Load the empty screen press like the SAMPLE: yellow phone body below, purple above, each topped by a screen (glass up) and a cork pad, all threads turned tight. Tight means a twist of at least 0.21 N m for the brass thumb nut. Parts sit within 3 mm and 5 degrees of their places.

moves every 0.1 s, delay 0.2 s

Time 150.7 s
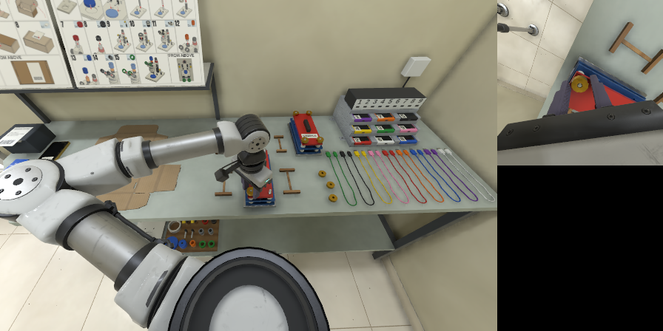C550 R502624326501600501418500557035e421562287 E500550

R500500500500447500500
R500500500500448500500e501490498
R499500500500448500500
R500500500499448500500
R500500500499447500500
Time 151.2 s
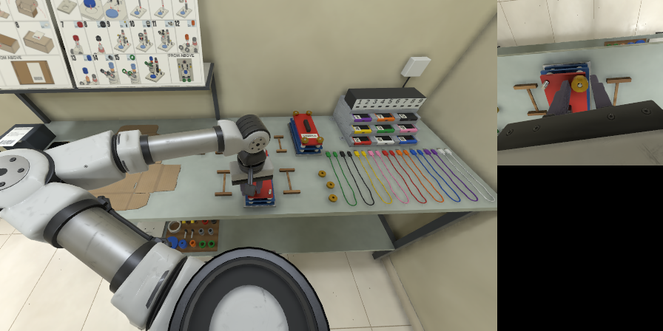C550 R502624326501600501407501464035e421555286 E500550

R500500500500451500500
R499500500500469500500
R500500499500489500500
hold
R500499500500501500486
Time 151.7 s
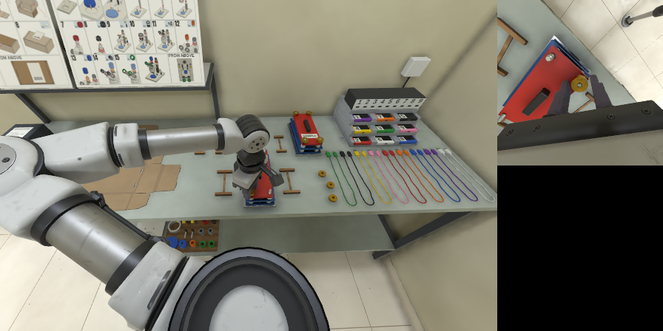C550 R502624326501600500450501413035e423550285 E500550

hold
R500500500500500500500
hold
hold
hold
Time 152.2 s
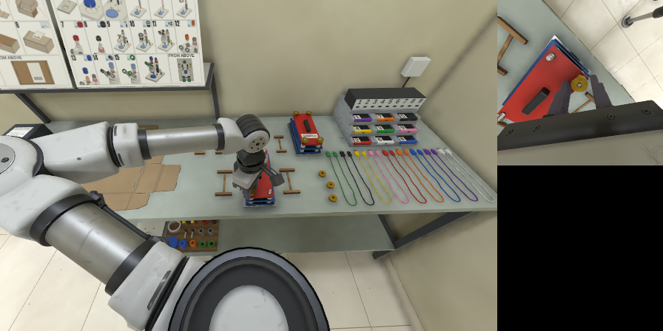C550 R502624326501600501450501414026e423550285 E500550

R500500500500504500492
R500500500500522500500e498509502
R500500500500542500500
R500500500500551500500
R500500500500553500500
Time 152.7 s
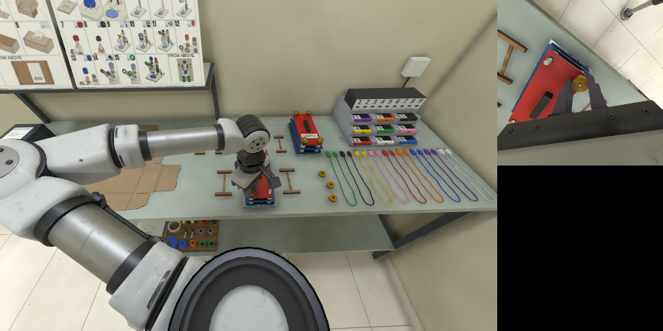C550 R502624326501600500425501434025e422553286 E500550

R500500500500553500500
R499500500501553500500
R499500500501553500500e497516501
R499500500500553500500
R500500500500553500500
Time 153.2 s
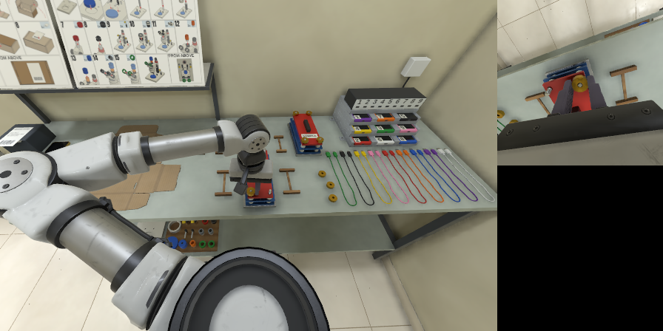C550 R502624326501600501404500527025e421560287 E500550

R499500500500554500500
R499500500500554500500
R499500500500553500500
R499500500500553500500
R499500500501553500500
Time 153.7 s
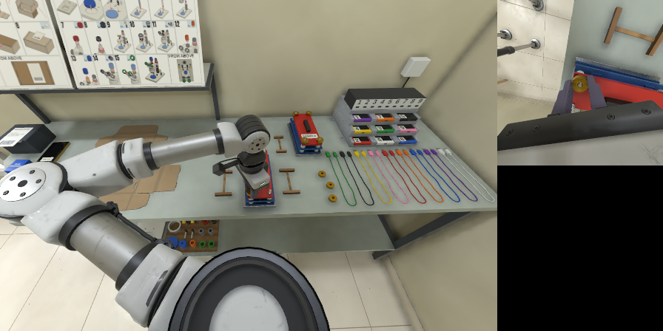C550 R502624326501600500470500595025e420566288 E500550

R499500500501553500500e500513501
R499500500500553500500
R499500500500553500500
R499500500501553500500
R499500500500553500500
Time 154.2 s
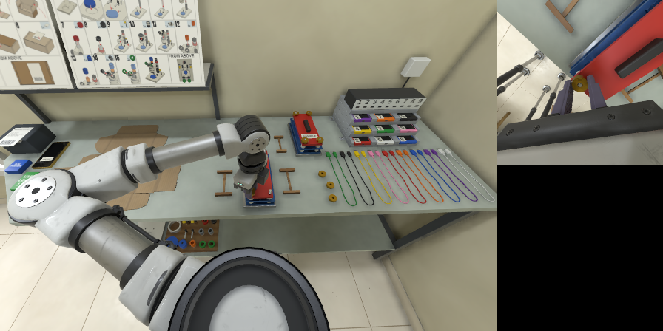C550 R502624326501600500564499577025e420572288 E500550

R499500500500554500500
R500500501501554500500
R500500501501553500500
R500500501500553500500e499512501
R500500501500553500500
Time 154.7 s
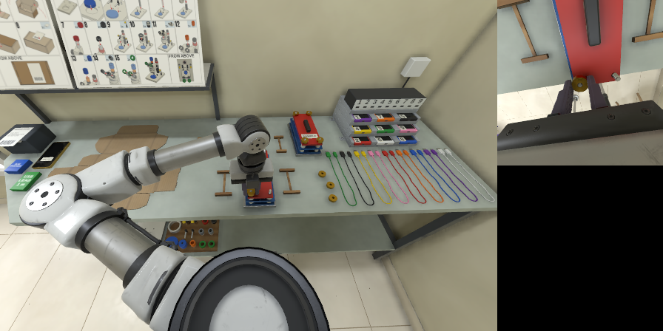C550 R502624326501600500599499488025e420575289 E500550

R500500500500553500500
R500500500501550500510
R500500500500532499500
R500500500500512500500
hold
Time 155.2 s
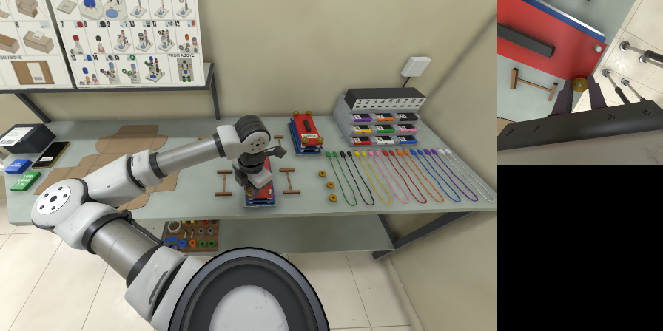C550 R502624326501600500556500417025e420579289 E500550

hold
hold
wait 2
R500500500500479500500
R500500500500457500500
R500500500500448500500
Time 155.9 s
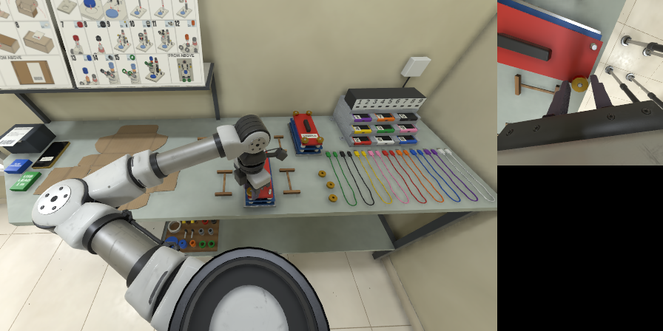C550 R502624326500600501557500418035e421579289 E500550

R500500500500448500500
R500500500500448500500
R500500500500447499500e498496497
R500500500500447499500
R500500500500448500500
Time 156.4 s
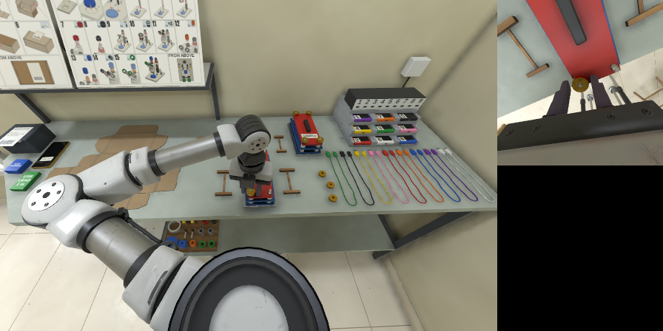C550 R502624326500600501600500500035e420575289 E500550

R500500500500448500500
R500500500500447500500
R500500500499447500500
R500500500499448500500
R500500500500448500500
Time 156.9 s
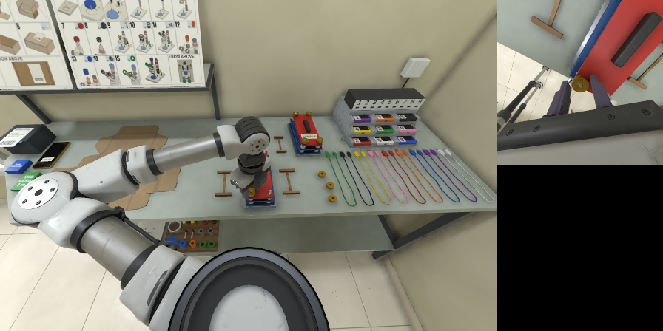C550 R502625326500600501555499583035e420571288 E500550

R500500500500448500500e499495498
R500500500500447500500
R500500500500447500500
R500500500500448500500
R500500500500448500500
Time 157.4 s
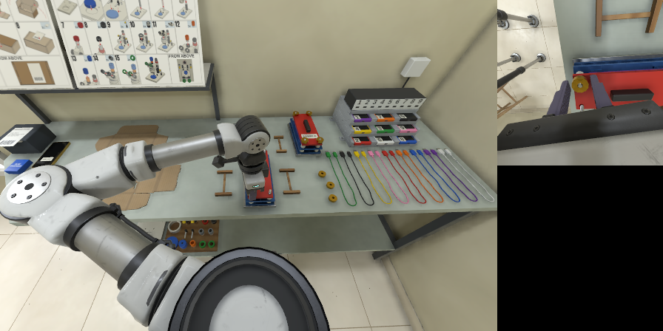C550 R502624326500600500461500592035e420566288 E500550

R500500500500448500500
R500500500500447500500
R500500500500447500500
R500500500500448500500e501491498
R500500500500448500500
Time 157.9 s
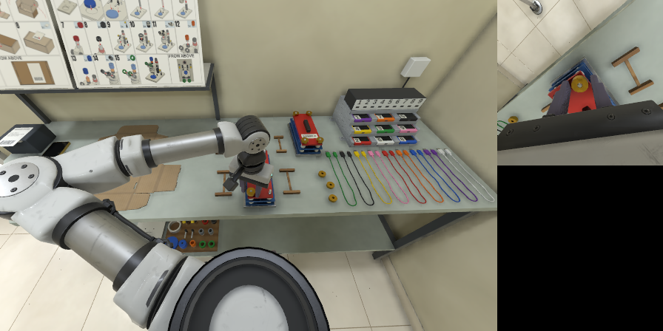C550 R502624326501600500402500519035e421559287 E500550

R500500500500448500500
R500499500500447500500
R500500499499447500500
R499500499499448500500
R499500500500451500500e503489498
